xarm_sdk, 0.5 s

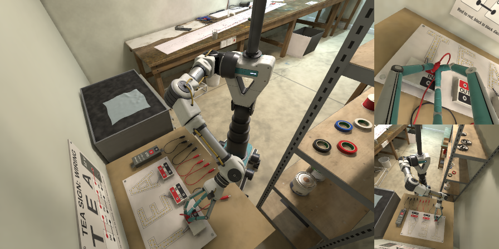R 712 -3 47, 71 -38 -59, -51 -86 -6, 6, tips 0 -14 199, 6 6 197, -3 6 197. Base. Camera 860 178 835, -56 -42 -72, -50 86 -11
arm.set_servo_cartesian([711.9, -2.6, 47.1, -174.6, -53.6, -34.8])
arm.set_gripper_position(31)
arm.move_thumb(0.0, -14.0, 198.6)
arm.move_index(5.6, 5.8, 197.0)
arm.move_middle(-3.2, 6.1, 196.8)
base.move(0.0, 0.0, 0.0)

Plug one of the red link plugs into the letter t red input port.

arm.set_servo_cartesian([710.5, -2.3, 45.4, -175.0, -52.8, -34.3])
arm.set_gripper_position(33)
arm.move_thumb(0.0, -15.2, 198.7)
arm.move_index(6.1, 6.5, 197.3)
arm.move_middle(-3.8, 6.8, 196.7)
base.move(0.0, -0.1, 0.0)
